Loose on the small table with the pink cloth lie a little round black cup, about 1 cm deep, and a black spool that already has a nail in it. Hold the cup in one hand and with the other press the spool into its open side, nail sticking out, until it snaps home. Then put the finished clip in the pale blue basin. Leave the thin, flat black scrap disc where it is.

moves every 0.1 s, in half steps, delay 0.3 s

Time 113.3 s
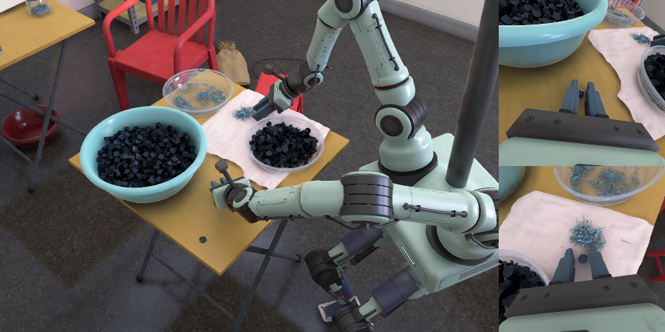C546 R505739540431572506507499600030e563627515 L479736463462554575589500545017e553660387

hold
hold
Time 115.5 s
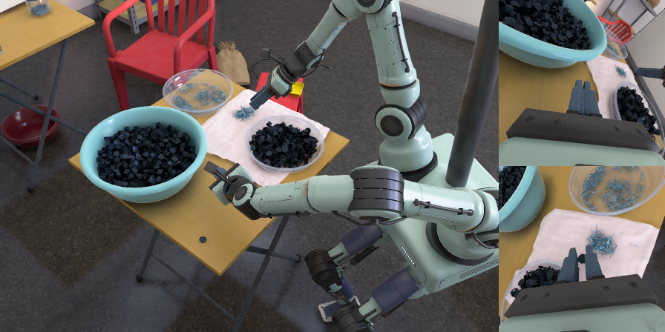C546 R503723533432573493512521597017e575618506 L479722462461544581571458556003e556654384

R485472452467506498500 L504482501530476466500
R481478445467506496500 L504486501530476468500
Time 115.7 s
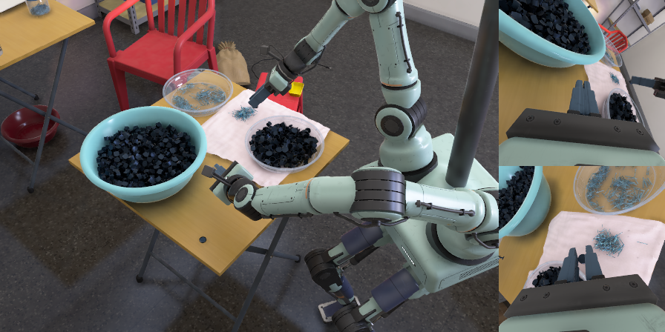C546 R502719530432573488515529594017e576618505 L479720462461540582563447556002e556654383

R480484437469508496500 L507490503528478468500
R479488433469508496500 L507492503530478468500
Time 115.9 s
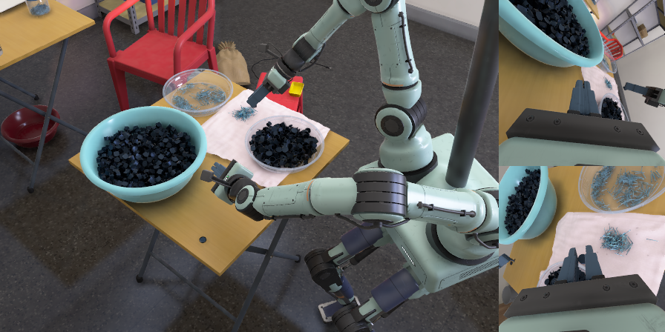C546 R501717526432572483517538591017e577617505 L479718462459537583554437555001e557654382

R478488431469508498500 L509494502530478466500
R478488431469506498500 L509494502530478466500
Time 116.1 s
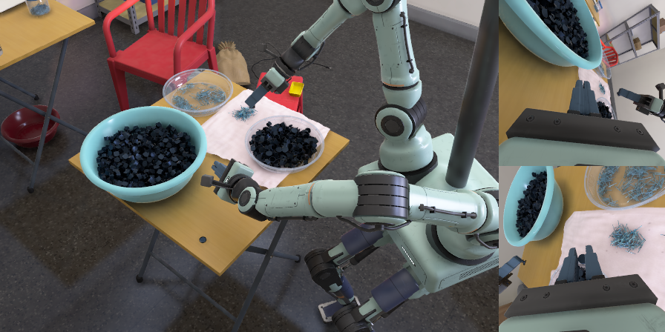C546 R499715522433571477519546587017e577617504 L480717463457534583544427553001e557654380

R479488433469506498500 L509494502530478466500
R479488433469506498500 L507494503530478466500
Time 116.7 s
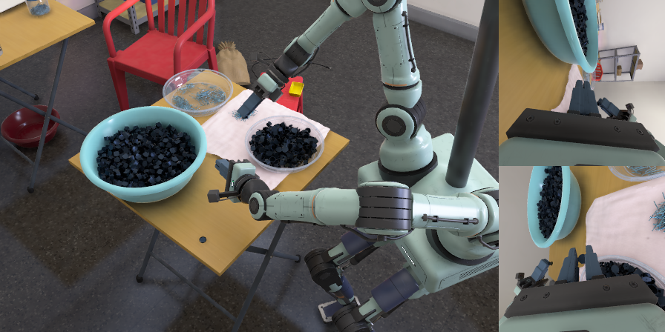C546 R494712506433565464525566571017e576617504 L481715463450527582512408537001e558655376

R478488431469506498500 L509494502530478466500
R477488433469506498500 L509494502530476466500
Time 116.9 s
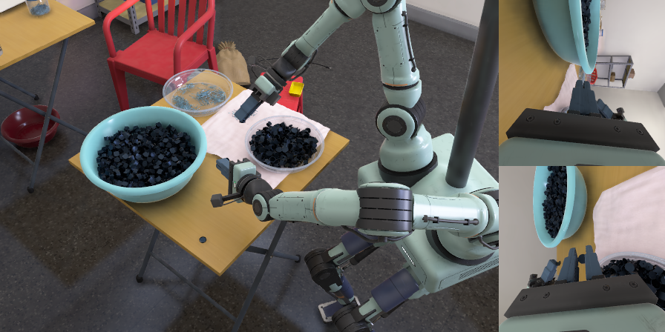C546 R492711500432562460527571565017e576617504 L482715463447525581500404530001e558655376

R479486435469506498500 L507496503530476466500
R480488441471506497500 L506494501530478468500
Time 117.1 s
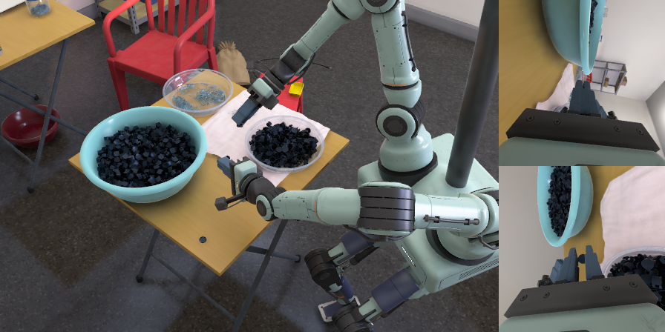C546 R490710494432559456528577558017e575618504 L483714464445524580490403522001e558654376

R481488447475506499500 L506496501528478468500
R486492458481506498500 L506496501527480470500
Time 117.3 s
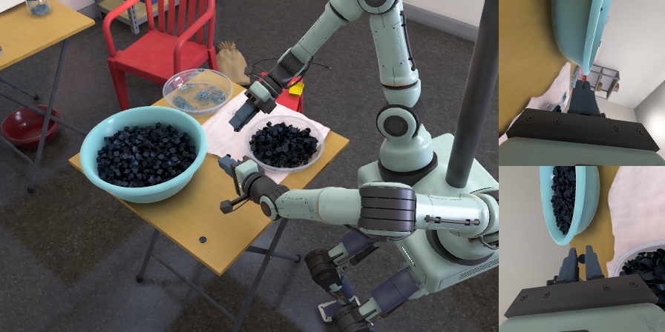C546 R489709489431555452530581550017e573618505 L483714464442523578479403512001e559654376

R490494469485504499500 L506496501523482473500
R495496483 L506498501518486478500
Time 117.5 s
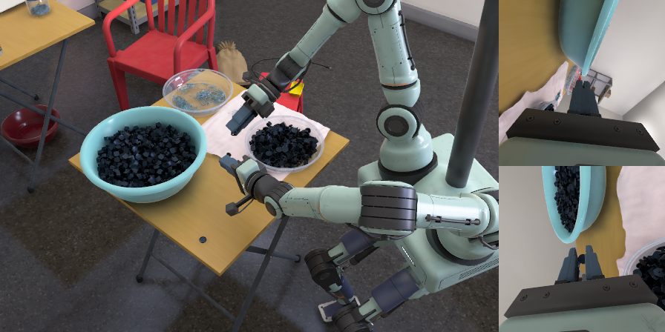C546 R487708484431551449531585543017e572619505 L484714464439522576469405503001e559654376

L504498501513490485500
hold
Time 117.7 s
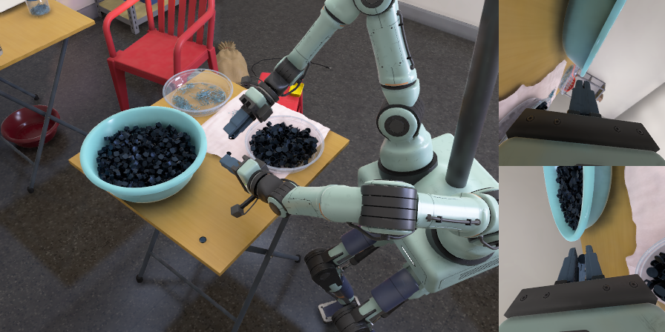C546 R486707481430549448533587538017e572619505 L484713464436521574462408493001e559653376

hold
R500500500
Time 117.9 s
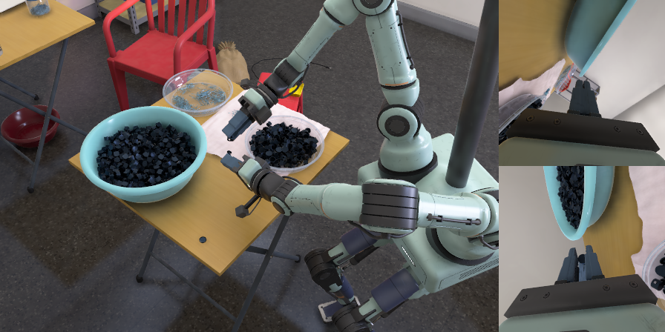C546 R485707479430548447533588536017e571619505 L485713464435521573456411487001e559652376

hold
hold
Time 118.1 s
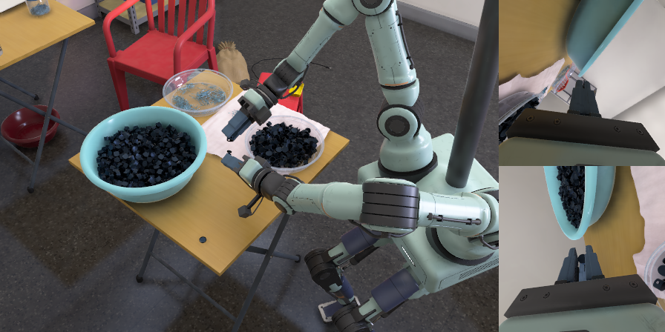C546 R485707479430548447533588535017e571619505 L485713464434521572455412484001e559652376

L500496508
L499492516
L501488526
L502488530
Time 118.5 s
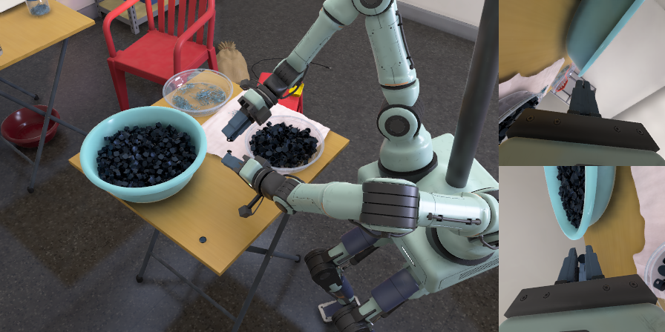C546 R485707479430548447533588535017e571619505 L485713464434521572455412484001e559652377

L501488526
L500490522
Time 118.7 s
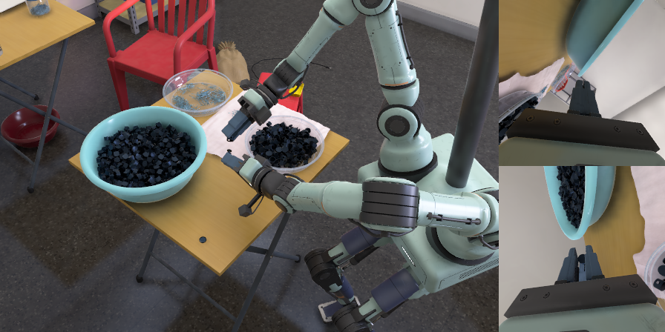C546 R485707479430548447533588535017e571619505 L485712465434521572455412484001e559652377

L501492516
L501494514
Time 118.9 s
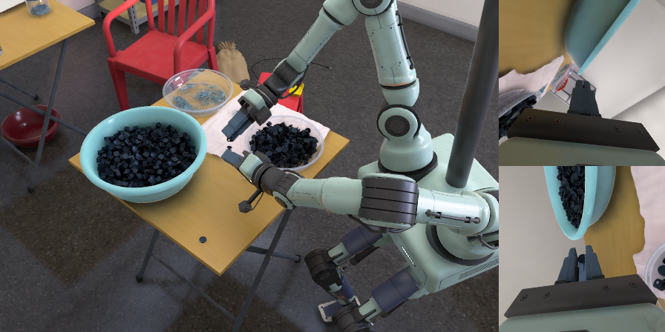C546 R485707479430548447533588535017e571619505 L485711468434521572455412484001e559651380

L500494512
L500494508502498498500
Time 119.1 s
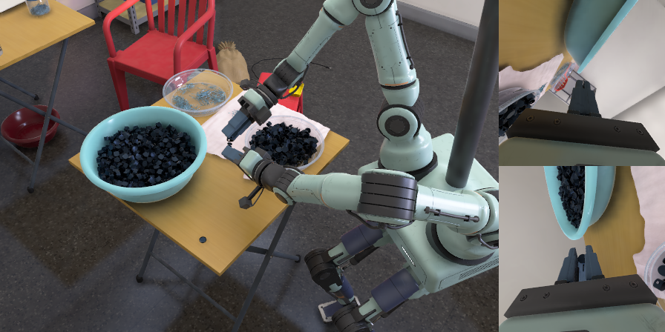C546 R485707479430548447533588535017e571619505 L485710470434521572455412484001e559651381

L500496508509496496500
L502498508517492495500
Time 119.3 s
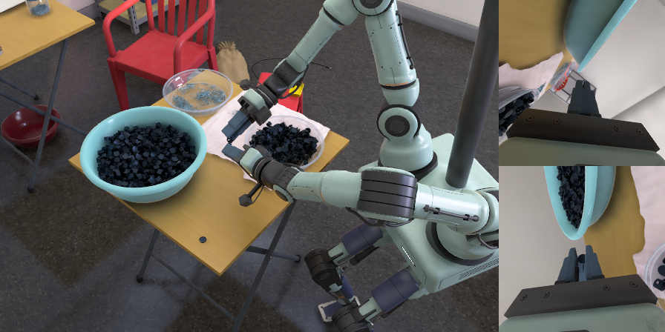C546 R485707479430548447533588535017e571619505 L485710471434521572455412484001e559651382

L503502507523488493500
L503502506523488493500
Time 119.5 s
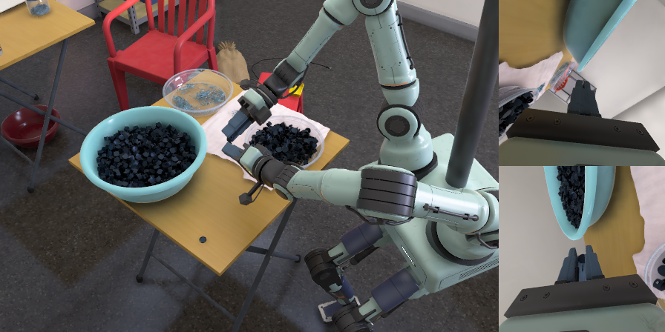C546 R485707479430548447533588535017e571619505 L485710472434521572454413484001e559650382

R500502498 L503500507517490495500
R501502496 L502498510510496498500
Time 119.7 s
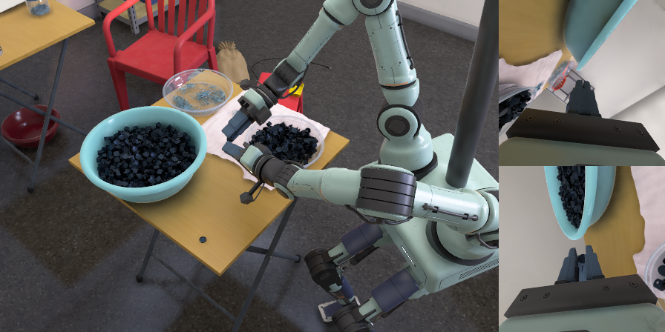C546 R485707479430548447533588535017e571619505 L485709472433519571453414478001e558652382

R500502490500498500500 L503494514
R501504485 L503492518502502502500
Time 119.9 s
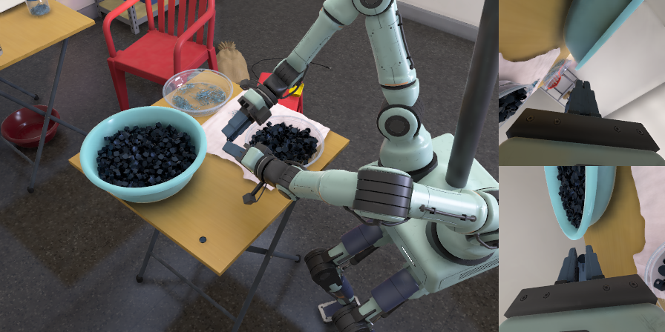C546 R485707479430548447533588535017e571619505 L486710473430516570453417471001e557653383

R502504481498496498500 L504488522502504502500
R501506475498494498500 L507486527503506504500
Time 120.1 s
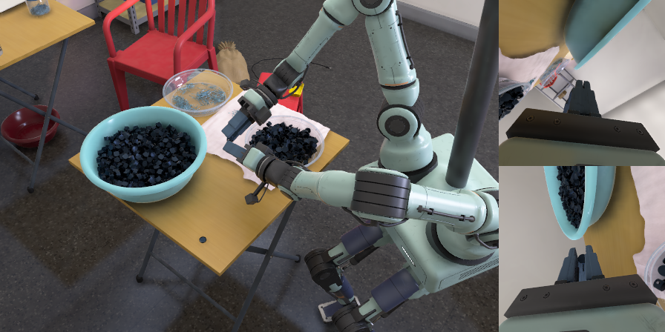C546 R485707479430548447533588535017e571619505 L486710473429514569452418468001e557653383

R503506473 L508482531503508504500
R502508469498492498500 L509482535
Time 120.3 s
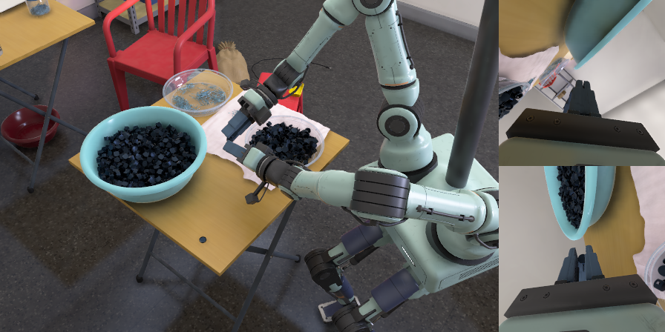C546 R485707479430548447533588536017e571619505 L486710473429514569452418468001e557653383

L509480535505508503500
hold
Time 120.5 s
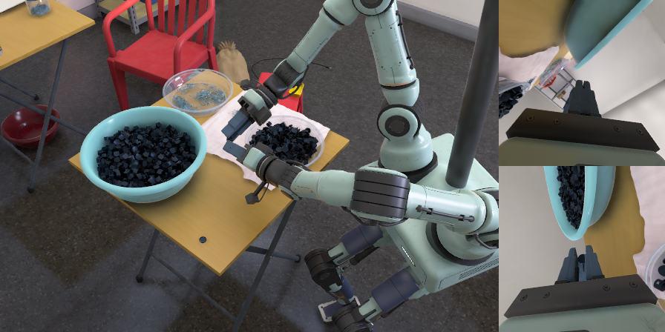C546 R485707479430548447533588535017e571619505 L486710473429514569452418468001e557653383

R502508469
hold
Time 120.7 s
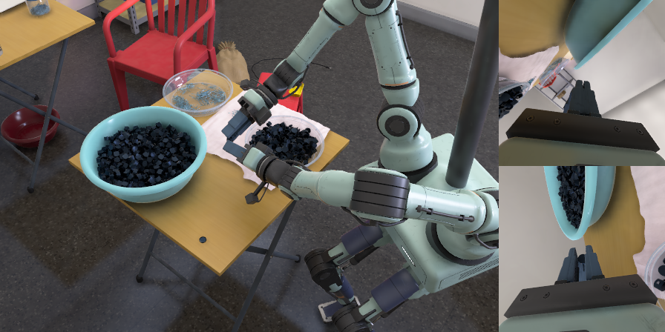C546 R485707479430548447533588536017e571619505 L486710473429514569452418468002e557653383

L509482535503508506500
hold
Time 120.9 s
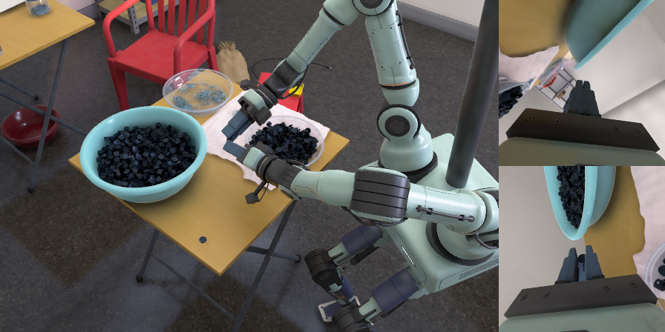C546 R485707479430548447533588536017e571619505 L486710473429514569452418468001e557653383

hold
hold
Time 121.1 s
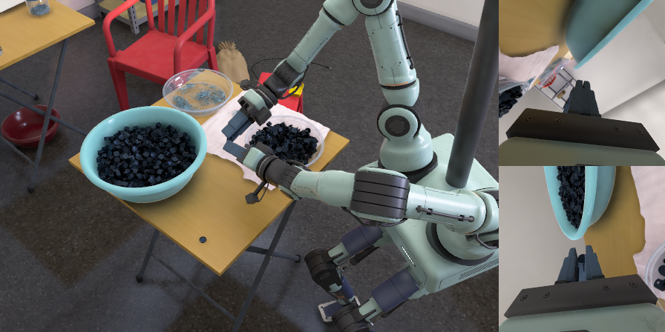C546 R485707479430548447533588535017e571619505 L486710473429514569452418468001e557653383

R501506475498494498500 L507484527503506504500
R500504482 L506488521502506502500
